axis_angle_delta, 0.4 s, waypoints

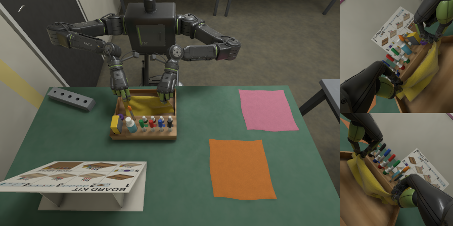R 524 -91 101, 29 1 -96, 90 33 28, 0, tips 17 45 124, 24 57 124, 6 53 124, -10 43 56, -22 42 51. L 538 92 98, 30 0 -96, -90 35 -28, 0, tips 15 -32 125, 24 -44 124, 7 -48 125, -10 -43 56, -22 -42 51. Base. Camera 1001 149 760, -51 -3 -86, -3 100 -2

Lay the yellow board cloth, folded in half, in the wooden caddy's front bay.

right position: -3.0 -0.1 -3.0; rotation: -0.92 -0.37 0.07 0.1; gripper: 0.1; thumb: 0.2 2.5 -1.3; index: -0.2 -1.1 -0.4; middle: 0.0 -1.0 -0.5; ring: 0.0 0.0 0.0; little: 0.0 0.0 0.0
left position: -3.0 -0.1 -3.0; rotation: 0.46 -0.54 -0.71 0.1; thumb: 0.3 -3.3 -1.3; index: -0.6 1.1 -0.5; middle: -0.2 1.2 -0.7; ring: 0.0 0.0 0.0; little: 0.1 0.1 0.1
base: 0.0 0.0 0.0
